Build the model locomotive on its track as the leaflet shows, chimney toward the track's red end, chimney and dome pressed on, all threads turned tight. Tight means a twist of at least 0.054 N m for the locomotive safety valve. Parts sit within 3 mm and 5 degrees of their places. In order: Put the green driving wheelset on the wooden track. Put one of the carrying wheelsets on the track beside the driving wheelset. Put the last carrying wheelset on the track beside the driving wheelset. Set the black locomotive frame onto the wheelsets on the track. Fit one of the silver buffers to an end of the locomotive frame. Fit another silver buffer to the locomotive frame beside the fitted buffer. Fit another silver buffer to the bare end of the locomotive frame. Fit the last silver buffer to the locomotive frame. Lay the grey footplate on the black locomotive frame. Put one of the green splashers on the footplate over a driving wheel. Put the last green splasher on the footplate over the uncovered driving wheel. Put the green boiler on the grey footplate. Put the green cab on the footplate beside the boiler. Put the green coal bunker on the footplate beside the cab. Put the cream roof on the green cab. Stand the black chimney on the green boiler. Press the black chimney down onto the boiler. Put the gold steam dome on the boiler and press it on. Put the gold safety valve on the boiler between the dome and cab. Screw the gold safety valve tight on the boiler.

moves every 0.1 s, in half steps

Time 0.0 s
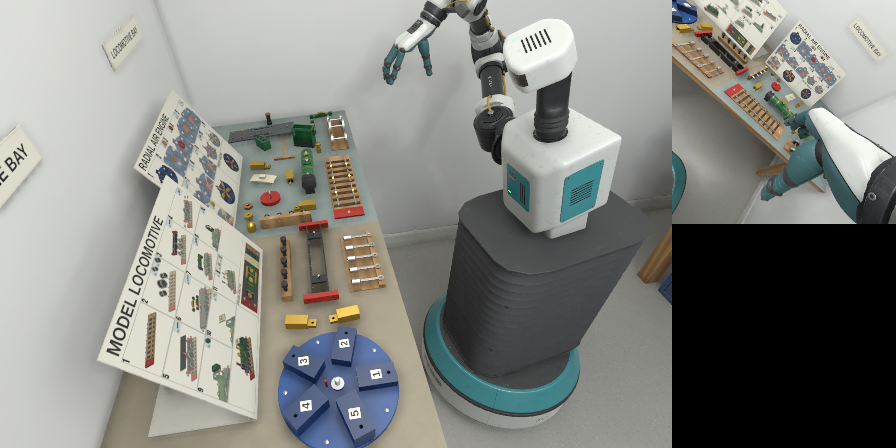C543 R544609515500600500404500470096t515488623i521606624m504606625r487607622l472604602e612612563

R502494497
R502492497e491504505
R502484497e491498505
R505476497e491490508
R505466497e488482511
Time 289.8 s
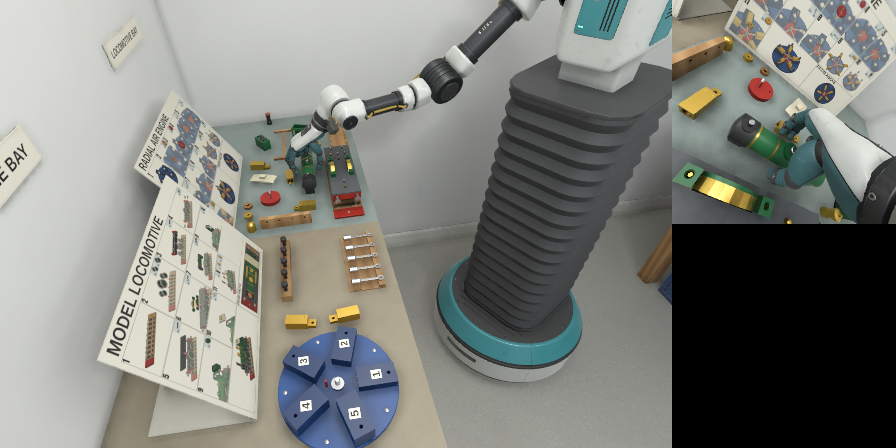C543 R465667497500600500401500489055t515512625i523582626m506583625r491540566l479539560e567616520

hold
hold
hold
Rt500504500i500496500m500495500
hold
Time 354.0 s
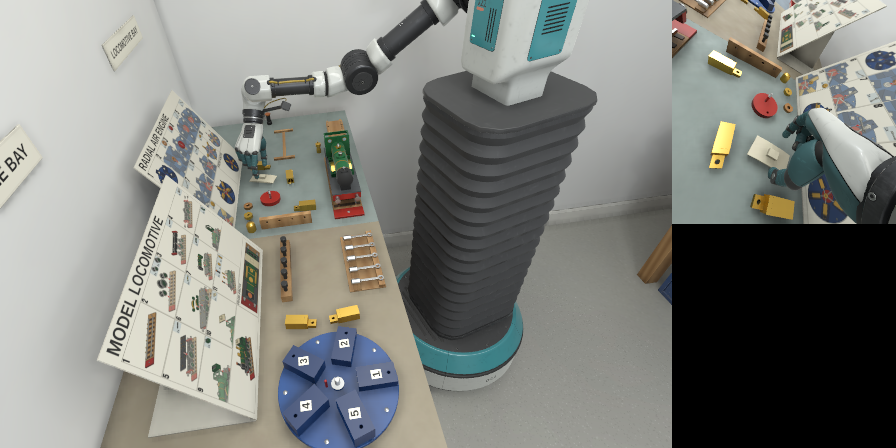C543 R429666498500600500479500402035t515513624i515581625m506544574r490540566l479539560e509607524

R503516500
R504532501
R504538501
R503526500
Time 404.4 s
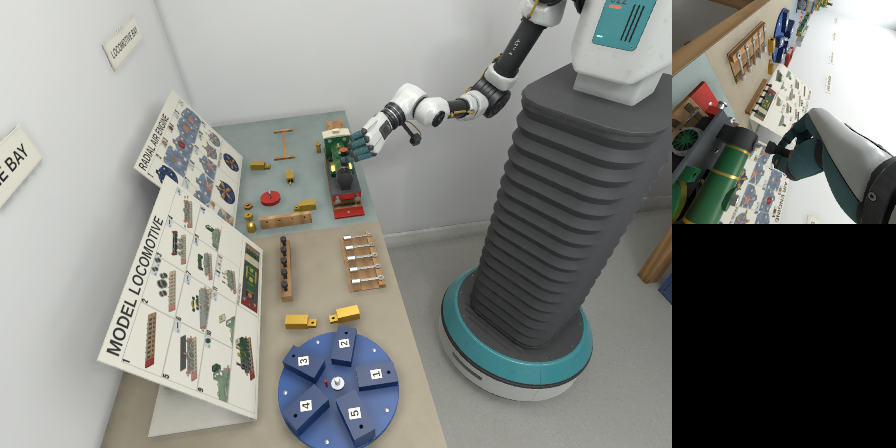C543 R496637462409542503495496400004t516532624i516558625m507545565r490542558l478541553e605633525

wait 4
R501496498
hold
R500496497
hold
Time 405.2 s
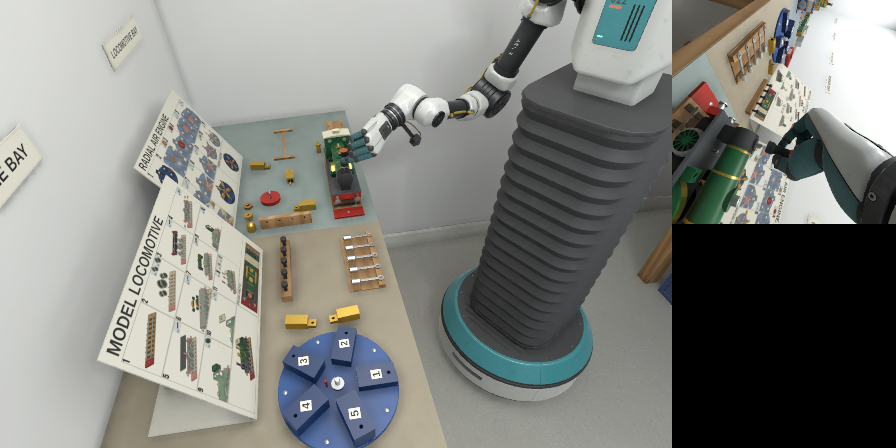C543 R496637462409542503495496400004t516532624i516558625m507545565r490542558l478541553e605633525

hold
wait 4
R502500501503500500500
R502502501506500499500
R500504503
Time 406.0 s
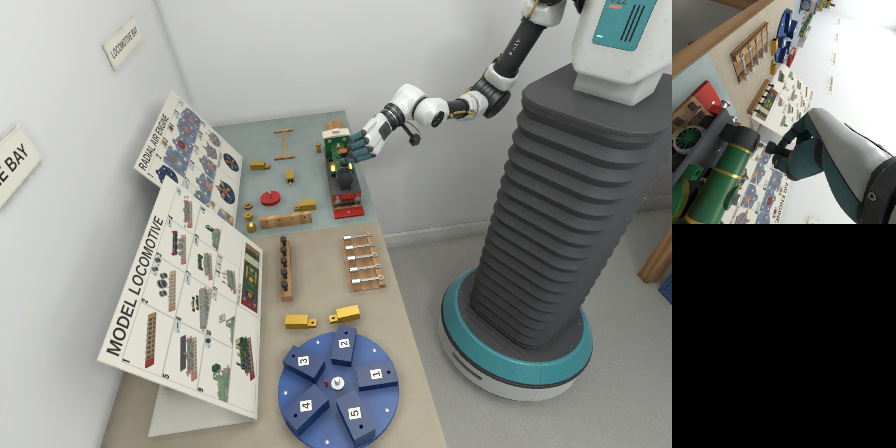C543 R496638462409542504495498400004t516532624i516558625m507545565r490542558l478541553e605633525

R500504500503500500500
R500504500503500500500
R500502500506500499500
hold
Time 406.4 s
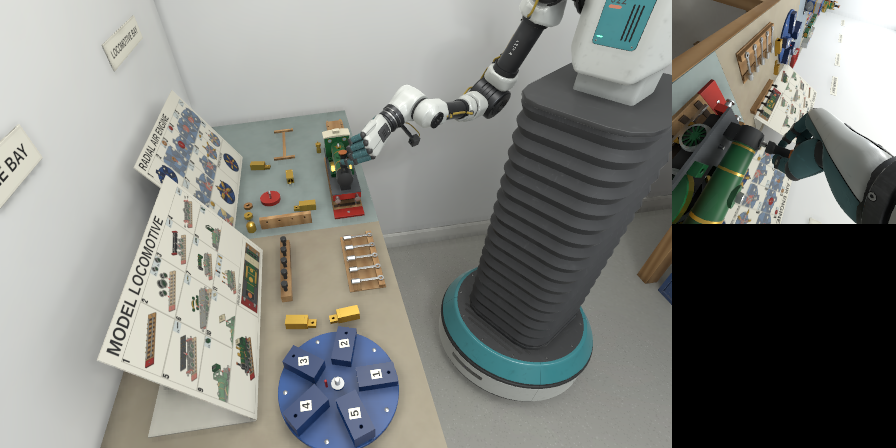C543 R495639463410542505495501400004t516532624i516558625m507545565r490542558l478541553e605633524

hold
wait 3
R502500497
R502504497498500499500t499506499i501493499
R502506497
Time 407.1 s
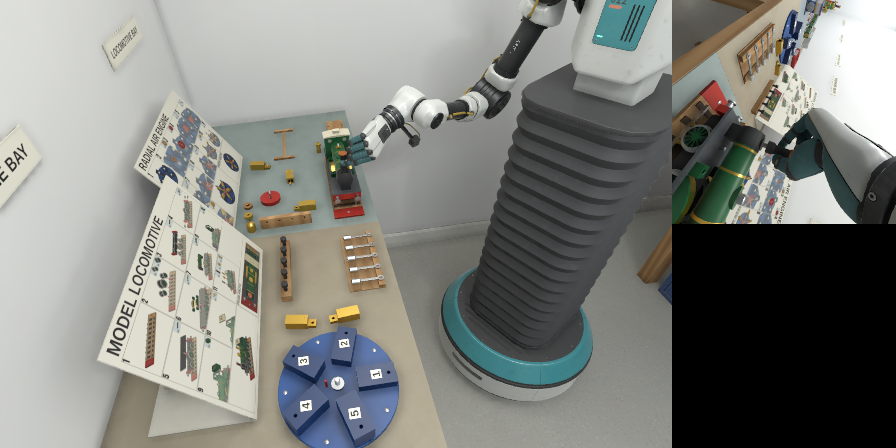C543 R496640462410543505495501400004t516532624i516558626m507545565r490542558l478541553e605633524

R501506498
R501506498
R501506498
R501504498
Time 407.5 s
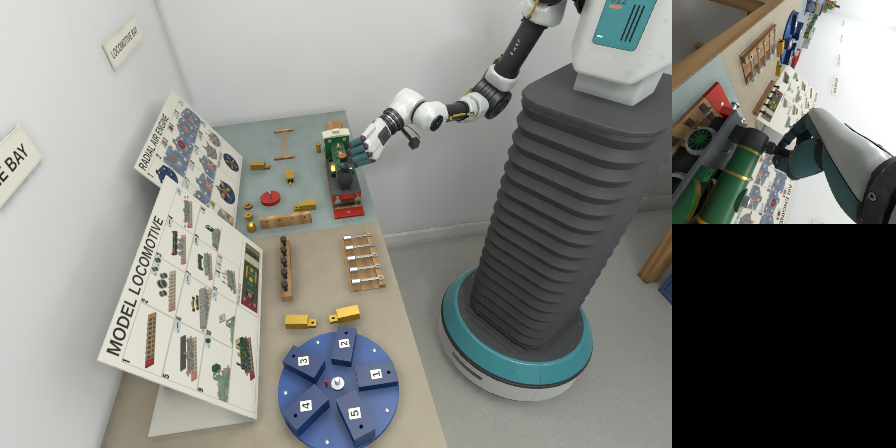C543 R495641462410543505495500400004t515532624i516558626m507545565r490542558l478541553e605633524

hold
hold
hold
hold
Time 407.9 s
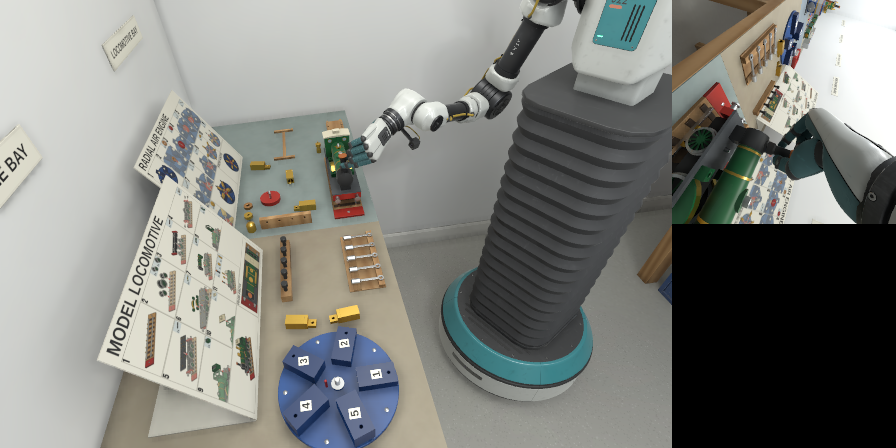C543 R496641462410543505495500400004t515532624i516558626m507545565r490542558l478541553e606633524

Rt501508498i501492497
Rt502509497i502490496m500500499r500501499l501500499
Rt502510497i502489496m500500498r500501498
Rt502512496i502488496
Rt501509497i501491497l500500499
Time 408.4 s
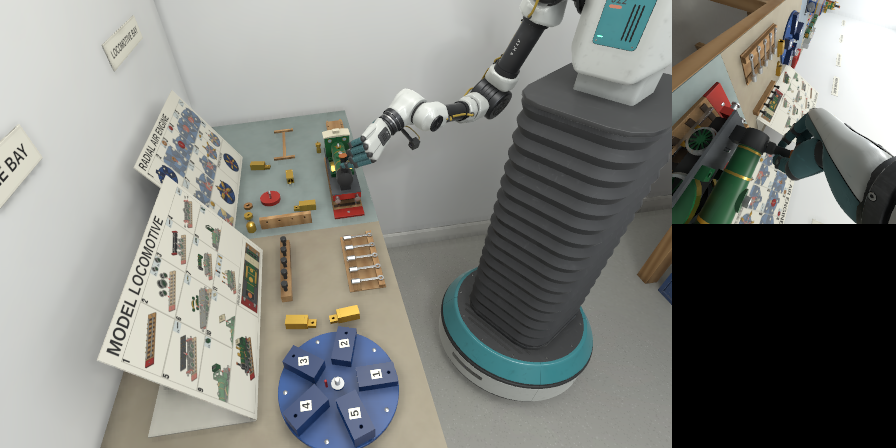C543 R496641462410543505495501400004t515533624i516558626m507545564r490543557l479541552e605633524

Rt500503499i500497499m500500501r500500501l499500500
Rt500499500i500501500l500500501
Rt500497500i500503500
Rt500495500i499505500
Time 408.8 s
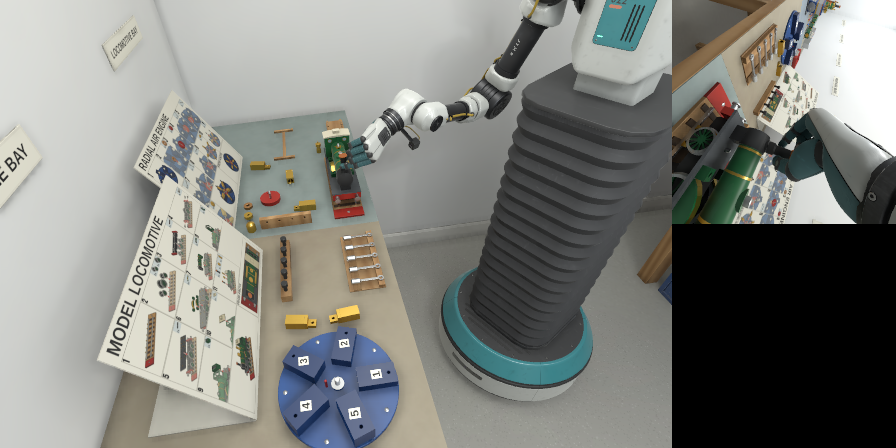C543 R496642463410543505495501400007t515530624i516560626m507545565r490543558l478541552e606633524

Rt500488500i499514499m500500502r500500502l501498502
Rt500492500i499512499m500497505r500497504l500499503
Ri500508500m499499504r500497504l500500503
Rm499500506r500499503l500500503
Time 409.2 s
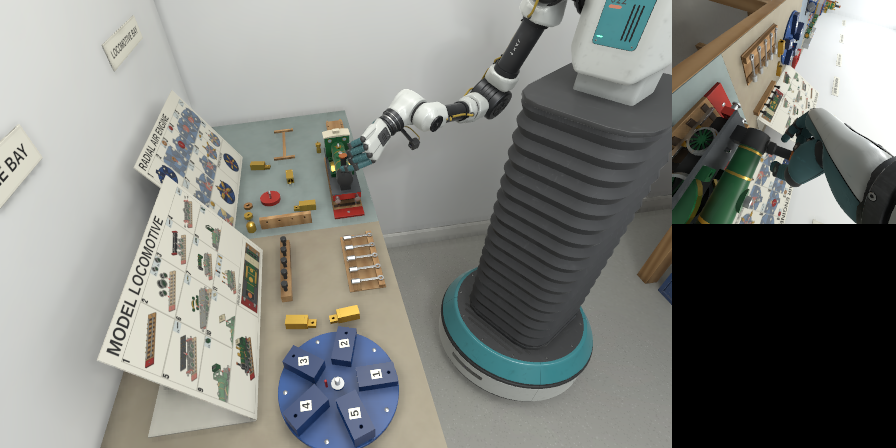C543 R495642462410543505495501400021t515522624i515572625m507543569r490540562l478540555e606633524

Ri500499500m499501505r500500502l500500503
Ri500499500m500500502r500500502l500500502
Rm500500502r500500502l500500502
Rt500501500m500500502r500500502
Rr500500502
R503494500l501499501
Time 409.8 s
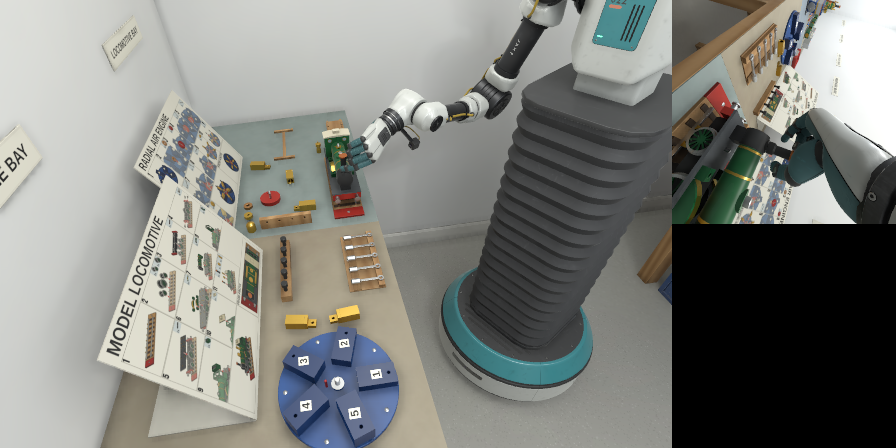C543 R495642462410543505495501400020t515522624i515572625m506544574r490540565l478540559e606633524

R508478499
R514464498
R512460497498500496500
R507468498497500490500
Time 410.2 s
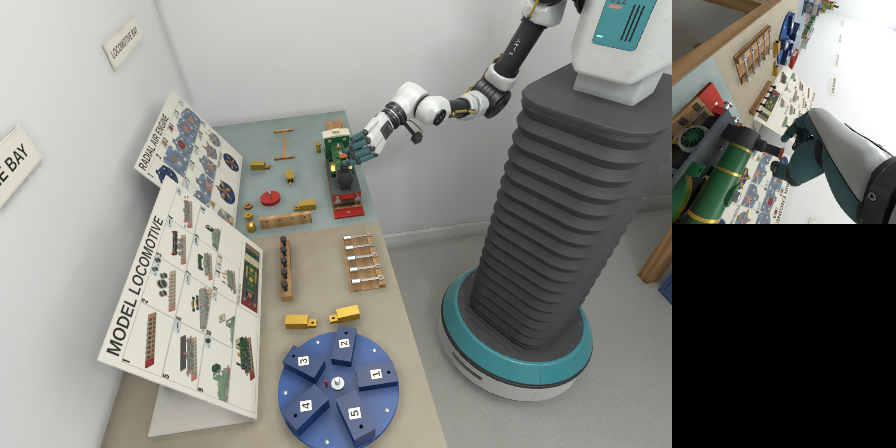C543 R497636463410544505495500400020t515522624i515572625m506544574r490540566l479539559e605633525

R502476497497502482500
R500480497497504475500
R497482498497504469500
R494478498495504465500
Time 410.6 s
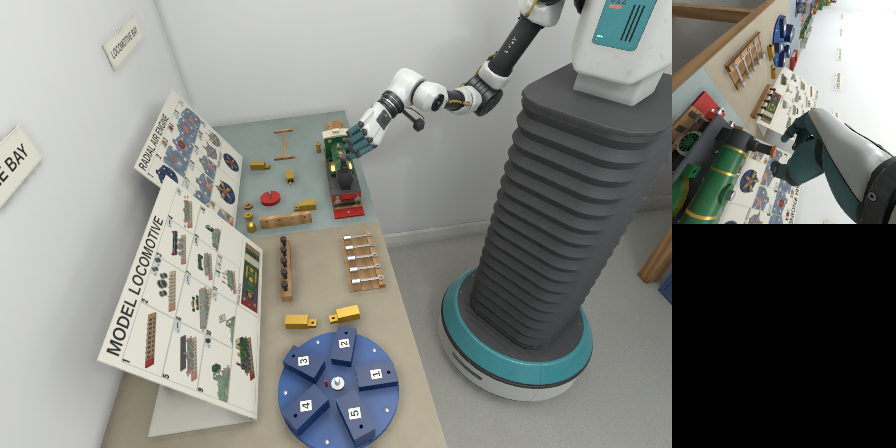C543 R497633462418558505493499400020t515522624i515572625m506544574r490540566l479539559e598631525

R493478499494506462500
R493478499494506462500
R494482498494506462500
R494482498494506462500
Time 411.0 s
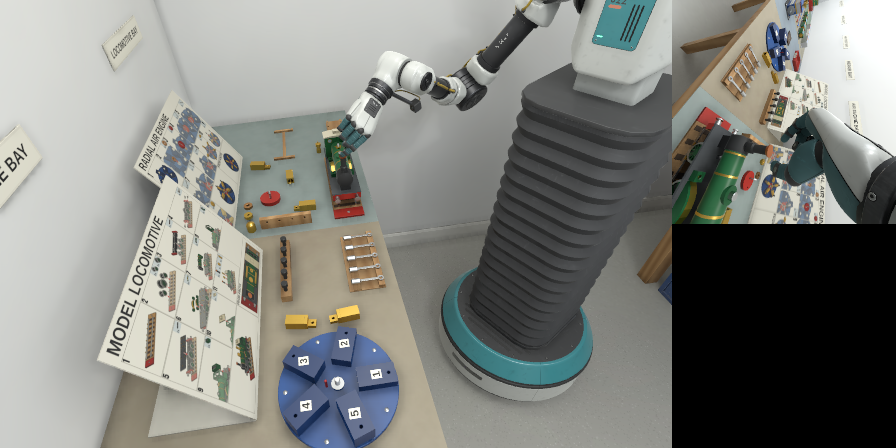C543 R496630462437577506488497401020t515522624i515572625m506544574r490540566l479539559e586625525

R496486499496504463500
R496488499495504465500
R496492499495504468500
R496492499497504469500
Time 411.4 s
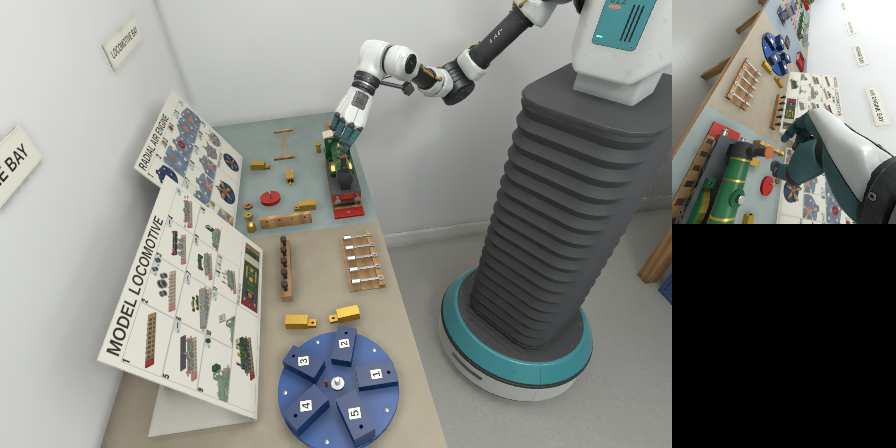C543 R496629462458590505484498401020t515522624i515572625m506544574r490540566l479539559e577620524

R496494499497504469500
R496494499494506469500
R496494499494506469500
R494494501495504471500
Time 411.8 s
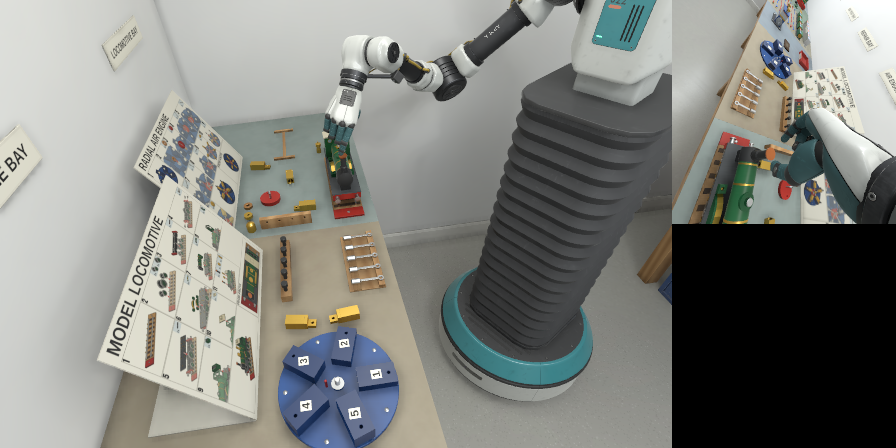C543 R495629462479598503480498402020t515522624i515572625m506544574r490540566l479539559e570615522

R496494499497504472500
R496496499497504475500
R498496499496502479500
R500496500497502485500
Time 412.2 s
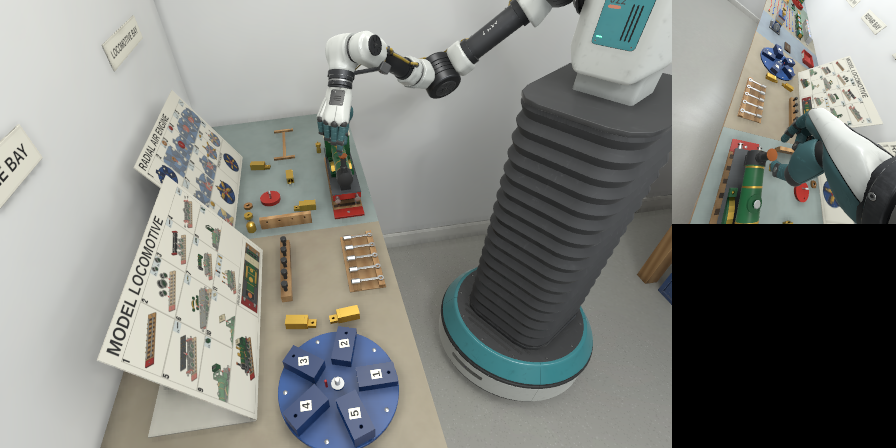C543 R495629462497600501478500402020t515522624i515572625m506544574r490540566l479539559e565611518

hold
R503496500
hold
hold
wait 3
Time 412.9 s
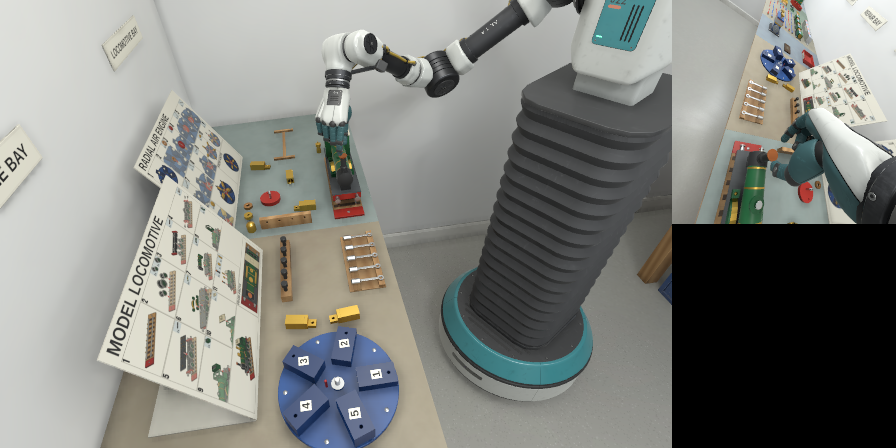C543 R495629462500600500477500403020t515522624i515572625m506544574r490540566l479539559e564610518

R504498501
hold
hold
hold
Rt500504500i500495500
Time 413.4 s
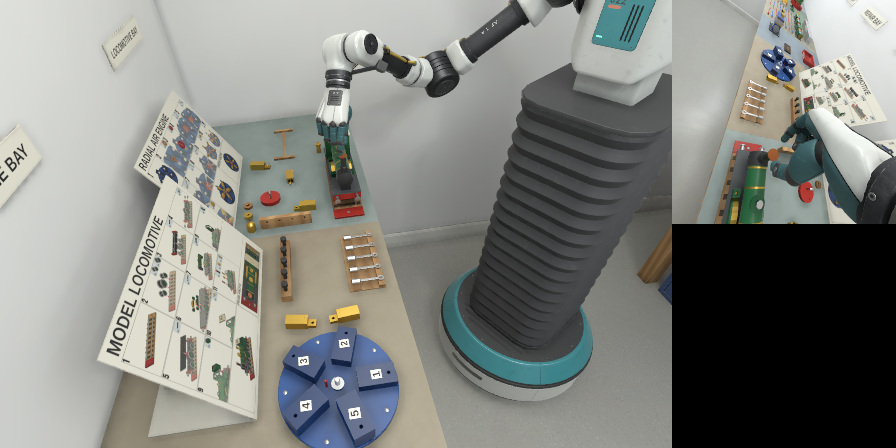C543 R495629463500600500477500403020t515523624i515572625m506544574r490540566l479539559e564610518

hold
Ri500495500
Rt500503501i500494500
Ri500495500
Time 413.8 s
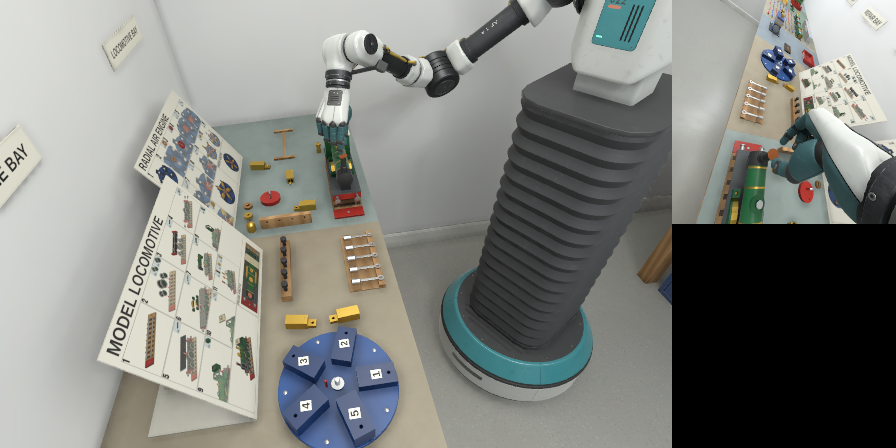C543 R495629463500600500477500403012t515527624i515565626m506544574r490540566l479539559e564610518

Rt500504500i500494500
Rt500505500i501494500
Rt500506500i501494500
Ri501494500
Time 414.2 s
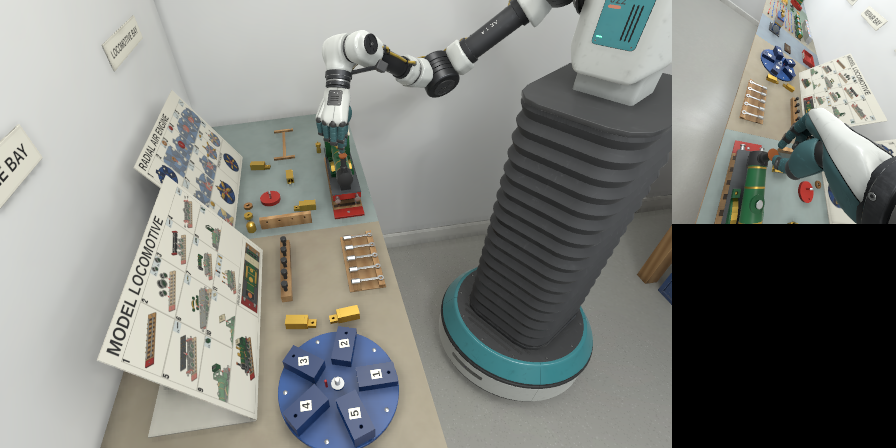C543 R495629463500600500477500403003t515532625i516558626m506544574r490540566l479539559e564610518

Rt499505500i500494500
Rt499506500i500494500
Rt500506499i501495499
Rt500506499
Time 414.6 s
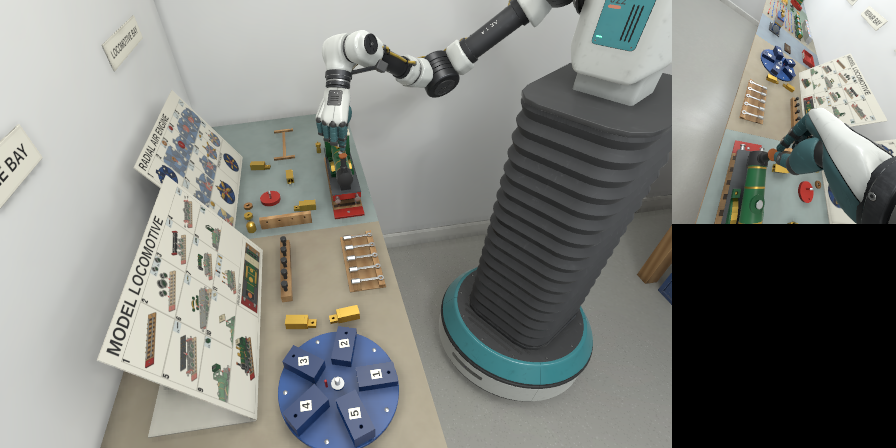C543 R495629463500600500477500403000t515538624i517552626m506544574r490540566l479539559e564610518

Rt500503500
Rt502515495i503485494m500500499r500500499l500500499
Rt505533482i507466480m500500497r500500497l500500497
Rt506540474i507459471l501500497
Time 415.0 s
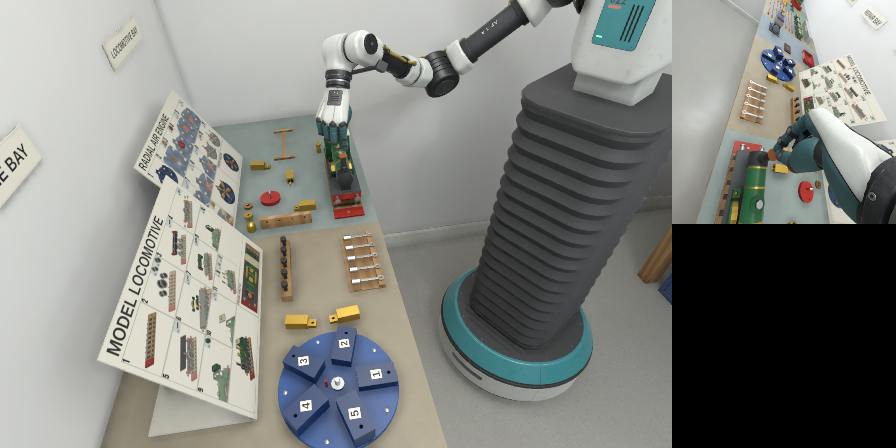C543 R495629463500600500477500403000t512544623i520548624m506544573r490540564l479539558e564610518

Rt505532482i502468480m500500497r500500497l501501497
Rt507515492i503485491m500500497r500500497l501501498
Rt506501500i501502502m500500497r500500497l500500498
R501500498t505493503i500509505r500500497l500500498
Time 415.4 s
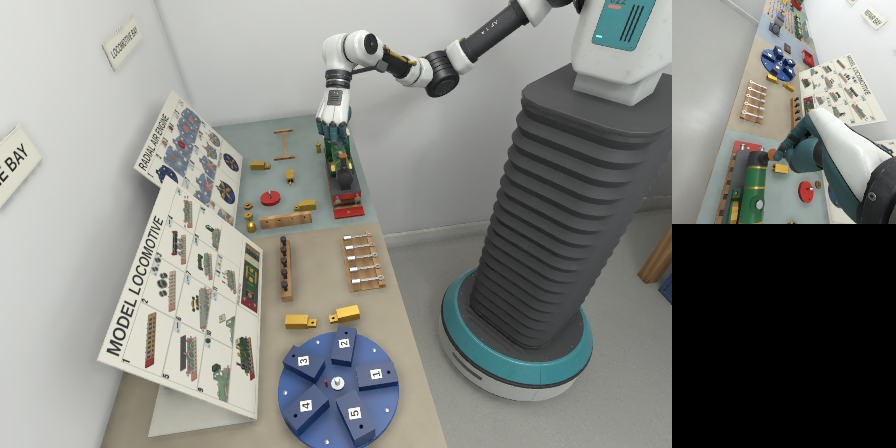C543 R495629463500600500477500403000t509553618i520535619m506545570r490540561l479540555e564610518

R501506498t505488505i499514506m500500497r500500497l500500498
R501508498t505489505i500513505m500500497l500501498
R501508498t504490505m500500497r500501499
R501508498t504492504m500499499r499502500l500501500
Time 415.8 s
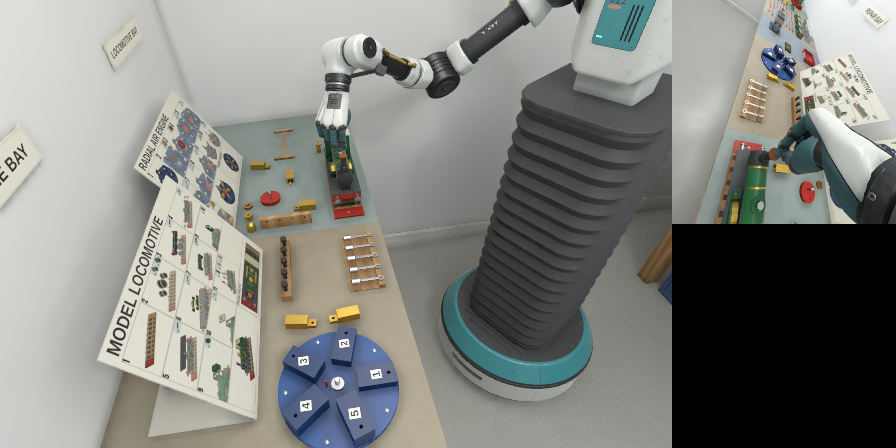C543 R494631462500600500478500403000t509548620i519540621m506545566r490540558l479541553e565611517

R503508500i501509504r499502501l500500501
R503508500t504493503m500499502
R503506500r500500501l501499501
R504506498t503493502i501507503r500500501l501499501
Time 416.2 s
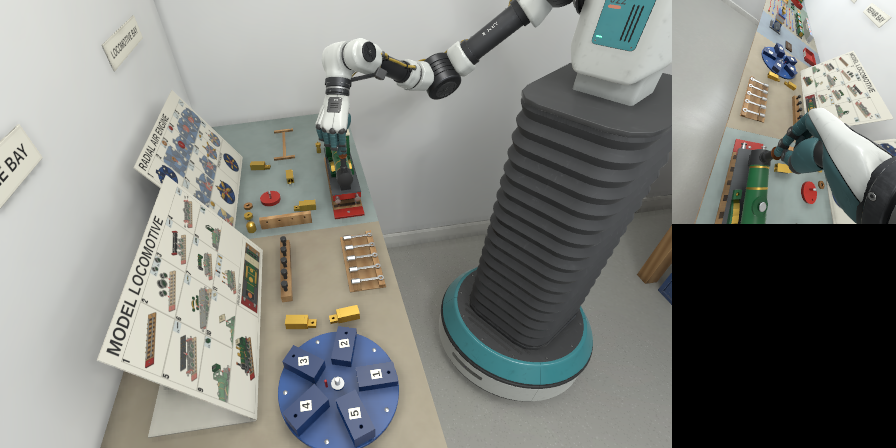C543 R494634462500600500477500403000t509547621i520542622m506544568r490541560l479540554e565611517

R504504498
hold
R503496500t504512494i504487493m500500501r500500501l500500501
Rt507531479i509470476m500501500r500501500l500501500
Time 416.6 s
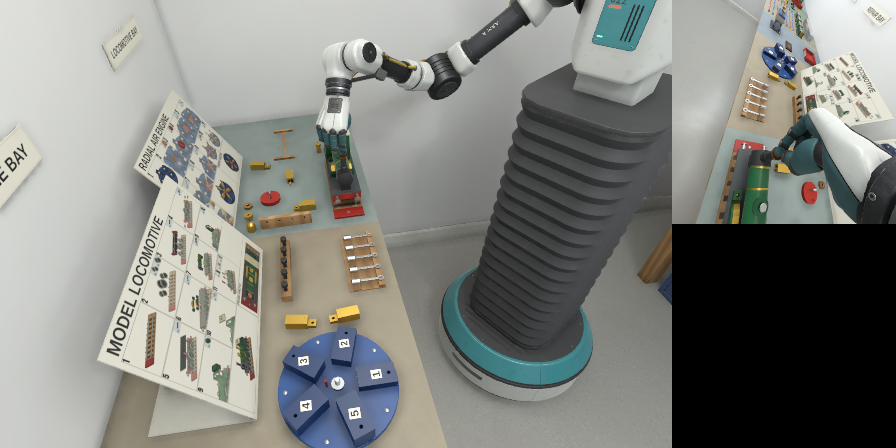C543 R494634462500600500477500403000t508548619i519541621m506544568r490541561l479540555e566612517

Rt511542464i514461460m500501498r500501498l500501499
Rt511535470i513471469m500500497l500501498
Rt508524480i507491490m500500498r500501497l500501498
Rt507519485i505498500m500499500l500501498
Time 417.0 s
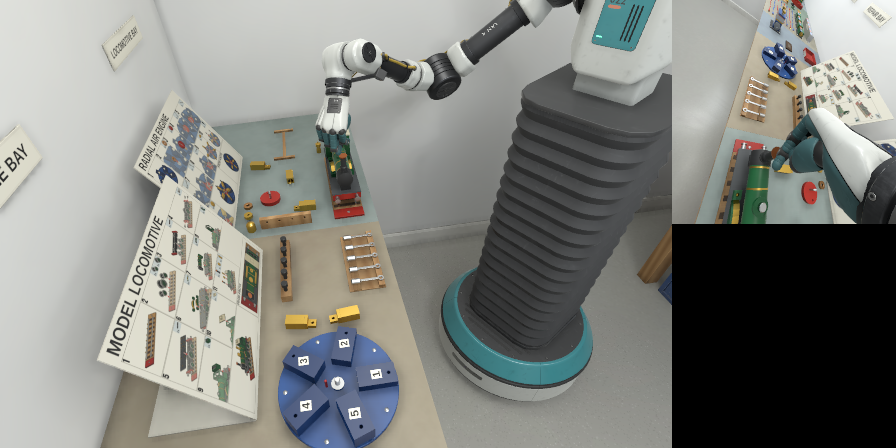C543 R494634462500600500477500403000t510563609i524518603m506549565r490543558l478542553e565611517

R503490500t505514489i505502503m500500499r500501497l500501498
R503478500499500502500t499470515i498536523m500495509r500498508l501497507
R502472501494500501500t498468515i499536521
R502478504487500500500t498469513
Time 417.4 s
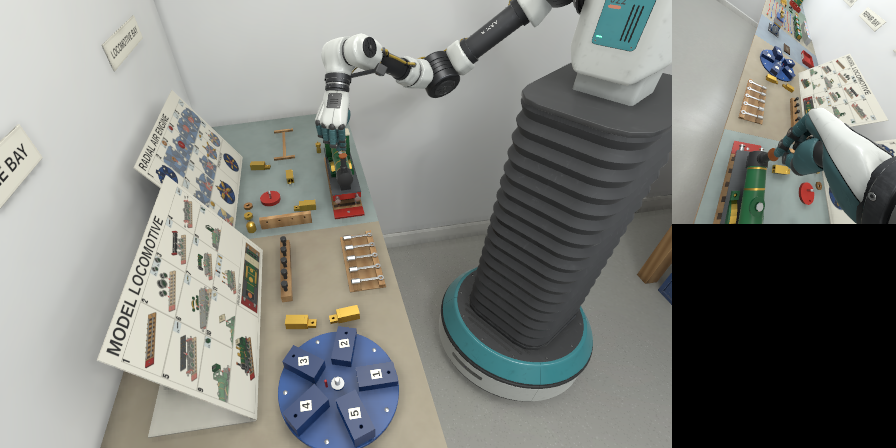C543 R494630462500600498477497403000t508541621i521548624m506544573r490541564l479539558e565611518

R502486507480500499500
R502490507473500499500t501492501i500503501
R501490508470500499500t502496500i498499500
R501492508467500499500t503500500
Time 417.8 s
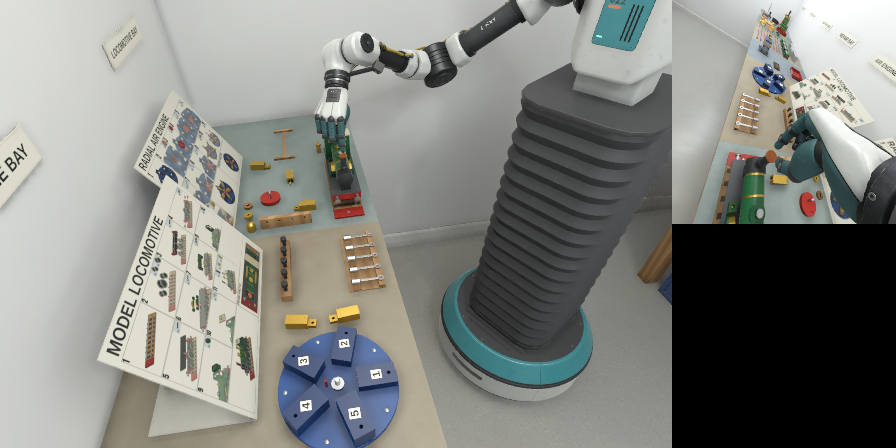C543 R494629463500598479478480405004t510530623i521555626m506544574r490541565l479539559e566608529

R502492507470500499500t503503500i498498499
R503492505478500498500i498499500
R503492502487502500500t502503501i498500500
R502496501t502503501i498501500
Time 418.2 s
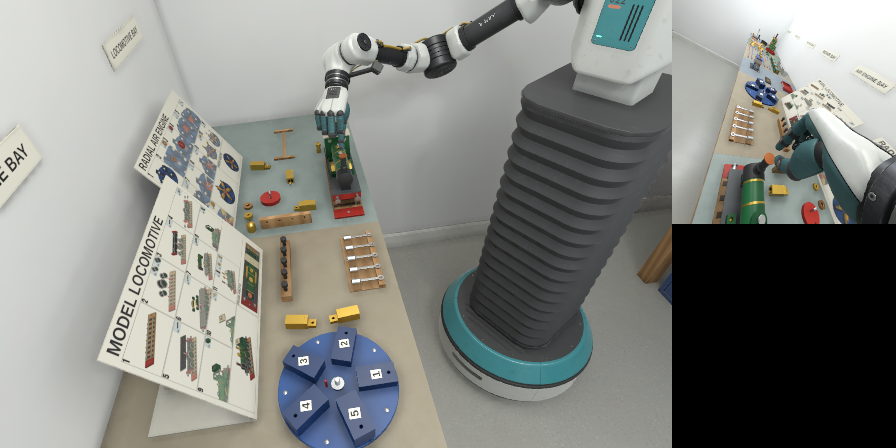C543 R494628464501594466477467408001t512533624i519553626m506544574r490541565l479539559e567605537

Rt502503500
Rt501505500i499502500
Rt501505500
hold
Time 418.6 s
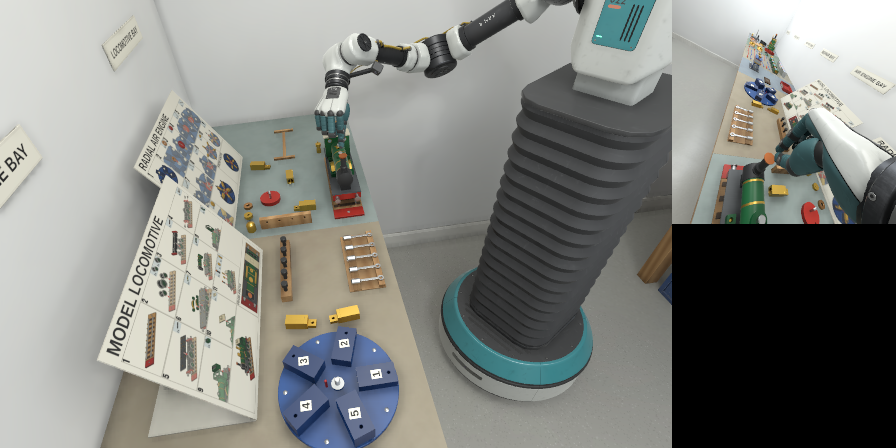C543 R494628464501594466477467409000t514537624i518550625m506544574r490541565l479539559e567605538

Rt501505500i498503500
Rt502506498i500495498m500499500
Rt502512496i501489496m500500497r500500497l500500498
R504496498t501504499i500498500l501500497
R505496497500498500500t501503499i501500500m501500497r500500497
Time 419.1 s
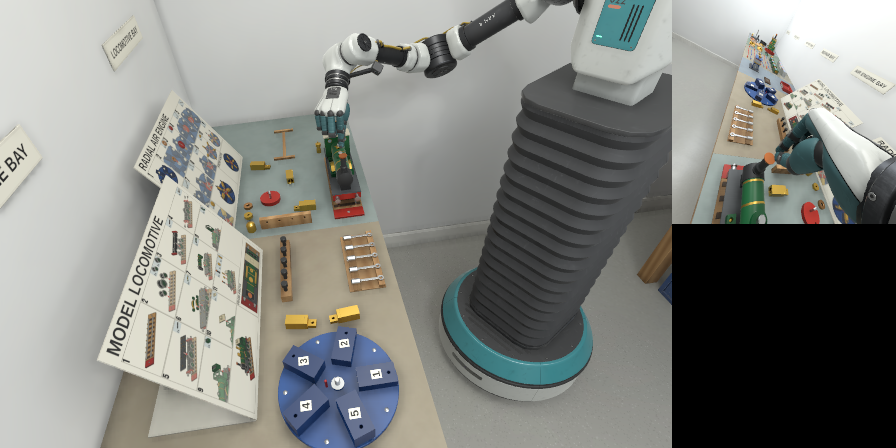C543 R494628464501594466477467409000t514538625i517548625m506544572r490541563l479539558e567605537

Rt501503499i501501500r500500499l500501499
Rt501503499r500500501
Rm500500501l500500501
Rl500500501
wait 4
Rt503502499i500505501
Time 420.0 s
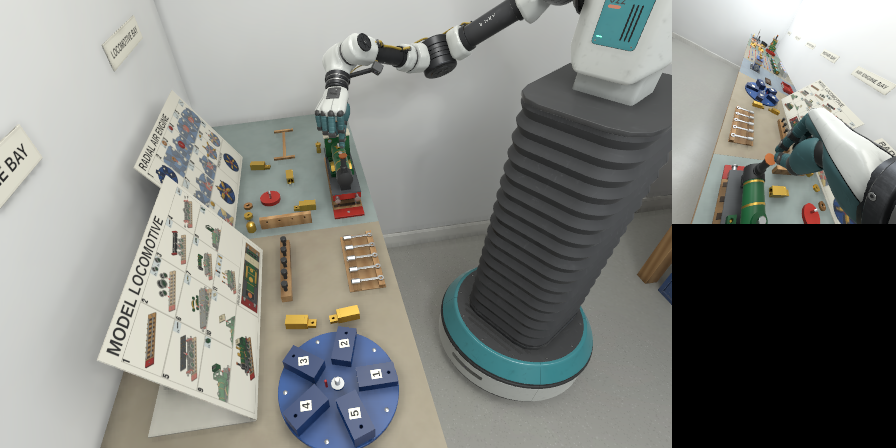C543 R494628464501594466477467408000t514537625i518548625m507544572r490541564l478539558e567605537

Rt524514495i498535504m499498515r500499505l501500501
Rt542528484i500565496m497526547r499506534l500499513
Rt545542470i507585476m497578548r494547556l493519541
Rt525548459i509566469m499609513r493593537l484559541
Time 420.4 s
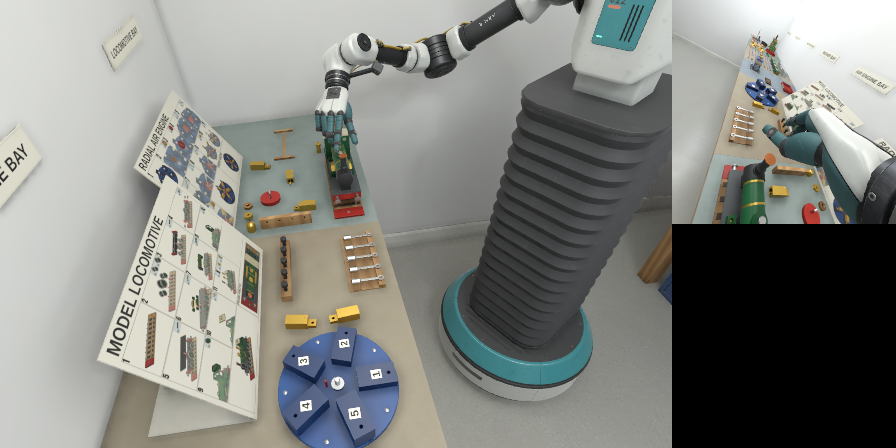C543 R494628464501594466477467408021t560569605i521621617m503588626r489560612l478544586e567605537

Rt502543460i509534476r494594505l480578518
Rt493527475i504510490l485566489
Rt496511489i500498502m500508493l494531483
Rt498495505i493477518m499479515r500495503l499508492
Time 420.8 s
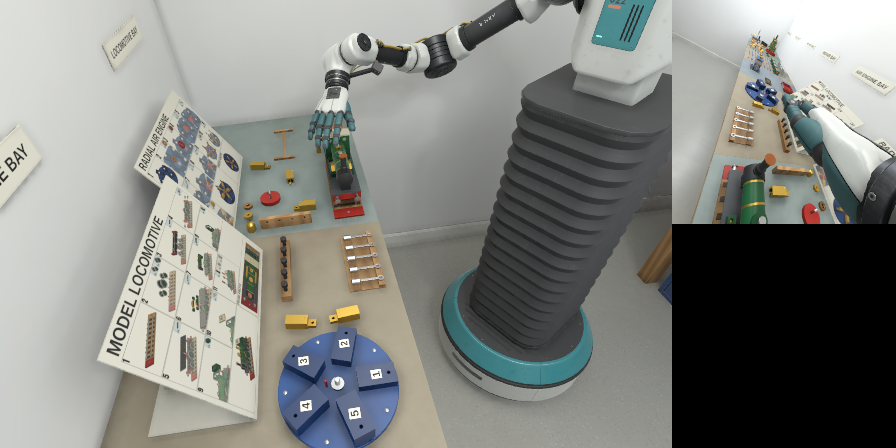C543 R494628464501594466477467408027t559603574i526639602m504651605r483639604l459620589e567605537

Rt496479513i490444528m499431519r502456517l503480512
Rt484465514i493421521m501400488r505413498l512439511
Rt472455504i498428506m503417458r507413461l517423483
Rt470460495i500457497m502459455r506446446l514443461
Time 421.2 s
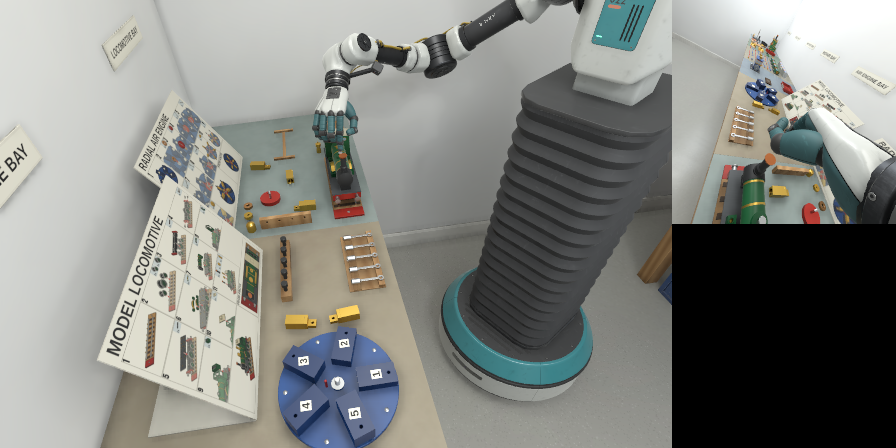C543 R494628464501594466477467408000t538564587i517557627m505547591r489545591l471548590e567605537

Rt478473493i500485497l509477461
Rt490489496i500497499m500498493r500499487l504497481
Rt497497498m500500495r500500497
R503504500t498498499i500498499
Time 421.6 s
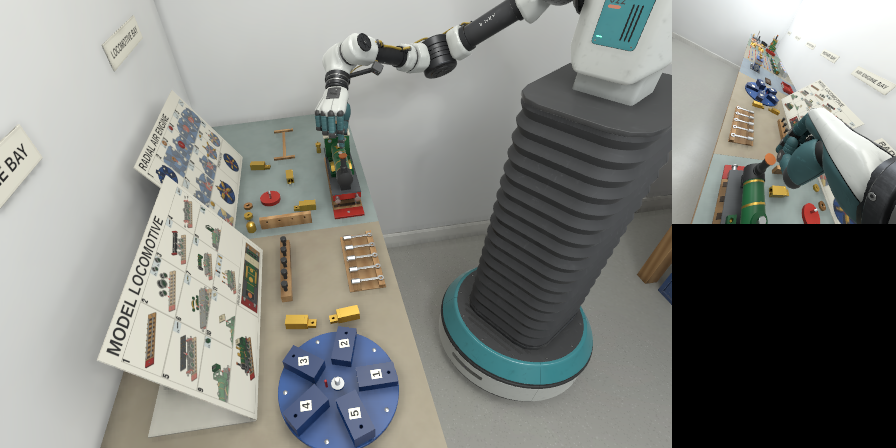C543 R494628464501594466477467408000t523546581i517549625m506543576r490540567l478539561e567605537

R503514500i500499500l500500499
R502522501
R502522501
R503514500
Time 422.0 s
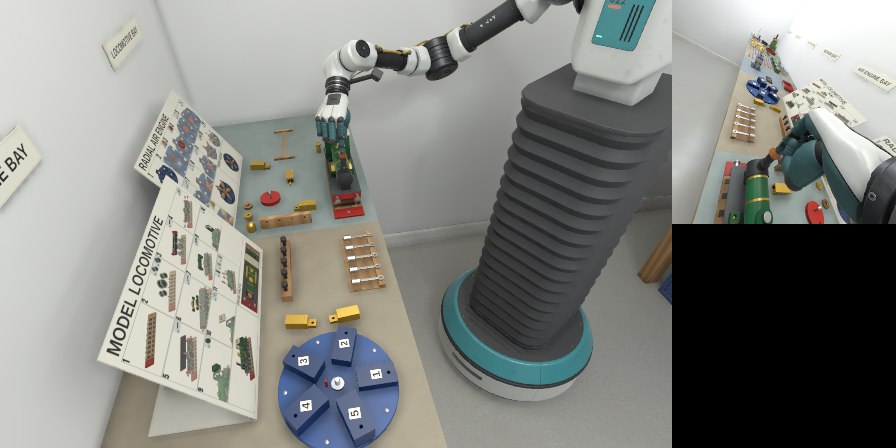C543 R494633464501594466477467408000t521544581i517548625m506544575r490540566l478539560e568606537

hold
R503498500
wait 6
R503498500
R503500500
R503502500
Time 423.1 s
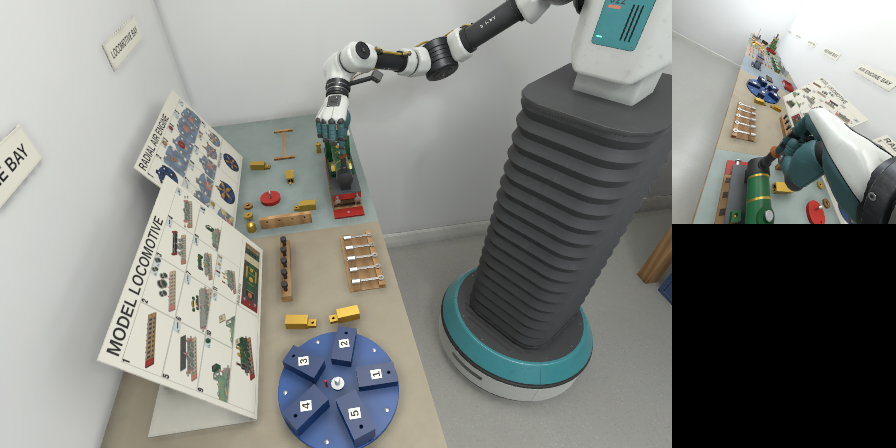C543 R494633464501594466477467408000t521544581i517548625m506544575r490540566l478539560e568607536

R503504500
hold
R503496500i500499500
hold
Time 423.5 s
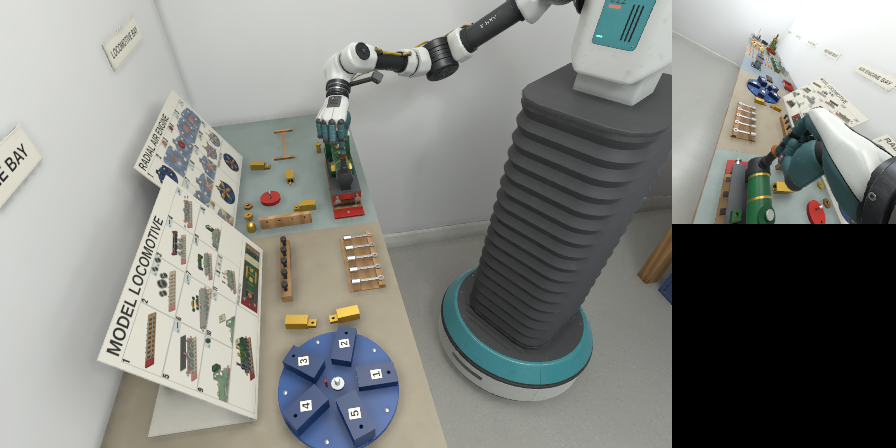C543 R494634464501594466477467408000t521544581i517548625m506544575r490540566l478539560e568607536

hold
hold
hold
Ri500501500
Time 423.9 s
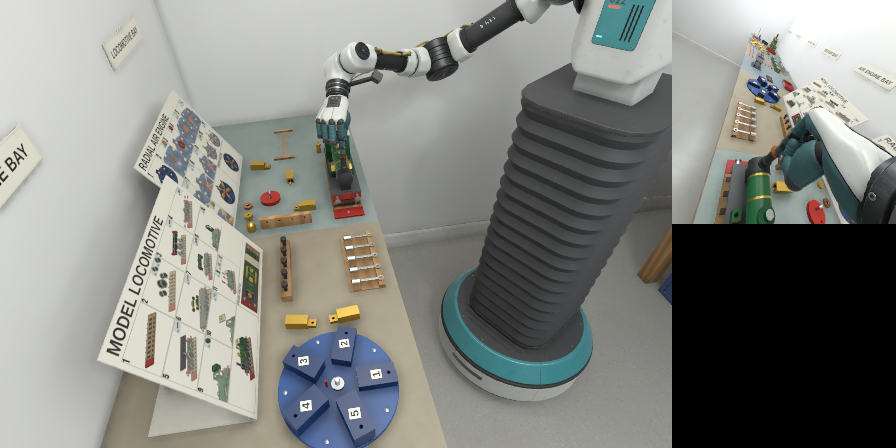C543 R494634464501594466477467408000t521544581i517547624m506544575r490540566l478539560e568607536

hold
R502496497
R502494494
R502494494
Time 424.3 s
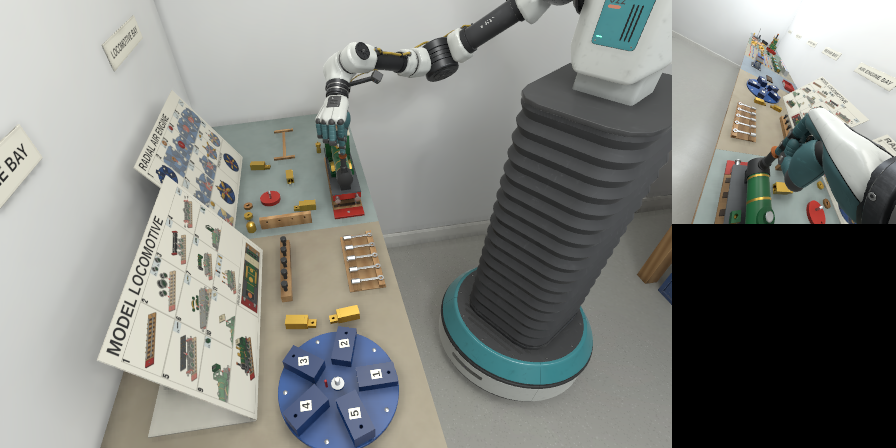C543 R494633464501594466477467408000t521544580i518545624m506544575r490540566l478539560e568607536

R502498494
R502500494i500502501
R502500497
hold
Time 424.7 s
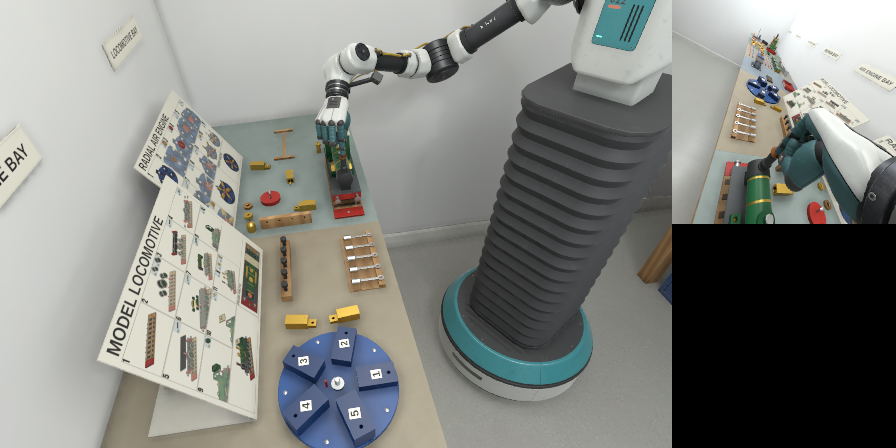C543 R494634463501594466477467408000t521544580i518547624m506544575r490540566l478539560e568607535

Ri499502501
hold
hold
Ri499502501
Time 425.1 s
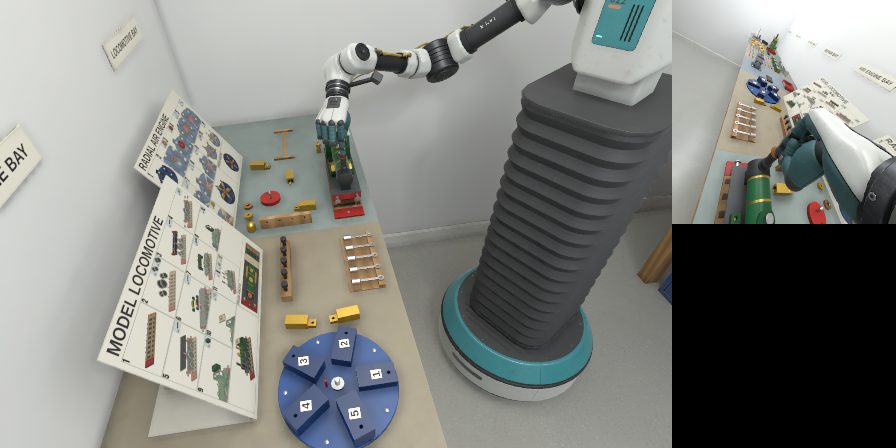C543 R494634463501594466477467408000t521544580i517547624m506544575r490540566l478539560e568607535

Ri499503501
R501502498
R501506498
R503510500
